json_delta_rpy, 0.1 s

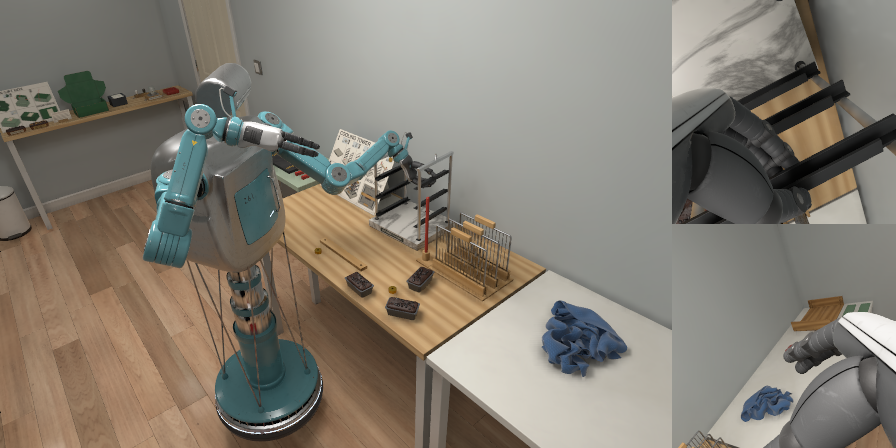R 419 -196 1459, 35 80 -49, 92 -39 1, 96, tips 15 -12 123, 21 106 124, 4 106 125. L 579 510 1048, 98 -10 -17, 16 -8 98, 10, tips 15 -33 123, 21 -58 125, 5 -58 125. Base. Camera 952 -1103 1871, -38 76 -52, 91 40 -8

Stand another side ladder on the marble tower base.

{"left": {"position": {"x": 0.2, "y": 0.7, "z": -2.3}, "grip": 0.00}}
